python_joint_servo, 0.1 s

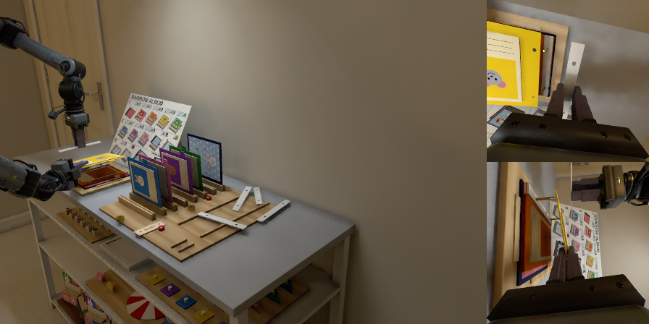R joints -24 3 -21 76 -11 35 70, 345 -21 88, 88 48 -2, -5 12 99, 6. L joints 65 31 -102 90 -64 -22 146, 417 156 113, 0 0 -100, 2 100 0, 19. Torso joints 634. Base. Camera -189 -1313 555, 68 65 -34, 69 -72 -1
right.servo_j([-0.423, 0.044, -0.360, 1.321, -0.189, 0.617, 1.221])
right.gripper.move(0.006)
left.servo_j([1.132, 0.540, -1.787, 1.578, -1.117, -0.379, 2.544])
left.gripper.move(0.019)
torso.move(0.634)
base.move(0.000, 0.000, 0.000)

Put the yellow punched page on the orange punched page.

right.servo_j([-0.408, 0.027, -0.375, 1.292, -0.181, 0.635, 1.202])
right.gripper.move(0.000)
left.gripper.move(0.016)
